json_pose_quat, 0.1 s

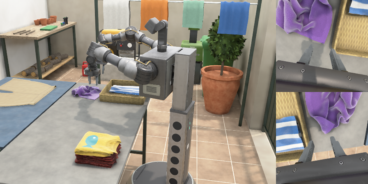R 674 -229 159, 5 8 -100, 94 34 7, 47. L 606 -24 139, 7 -13 -99, -99 -16 -5, 47. Base. Camera -582 1795 923, 38 -85 -37, -91 -41 1
{"right": {"position": [0.674, -0.229, 0.159], "rotation": [0.004, -0.573, -0.818, -0.049], "gripper": 0.047}, "left": {"position": [0.606, -0.024, 0.139], "rotation": [0.026, 0.760, -0.646, 0.066], "gripper": 0.047}, "base": [0.000, 0.000, 0.000]}

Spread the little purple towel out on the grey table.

{"right": {"position": [0.682, -0.224, 0.145], "rotation": [0.005, -0.548, -0.836, -0.039]}, "left": {"position": [0.608, -0.027, 0.128], "rotation": [0.023, 0.755, -0.653, 0.057]}}
